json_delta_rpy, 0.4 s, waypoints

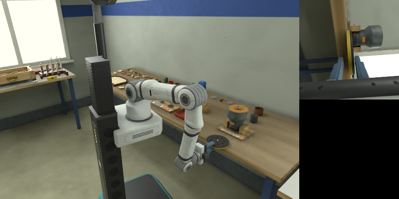R 356 -310 761, 99 17 0, 0 1 100, 26. Base. Camera -399 -1061 1484, 41 82 -39, 89 -46 -4

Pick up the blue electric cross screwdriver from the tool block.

{"arm": {"position": {"x": -47.0, "y": -7.9, "z": 42.3}, "rotation": {"roll": 0.0, "pitch": -0.1, "yaw": 0.0}}, "base": {"forward": 0.3, "left": 0.0, "turn_left": 0.0}}
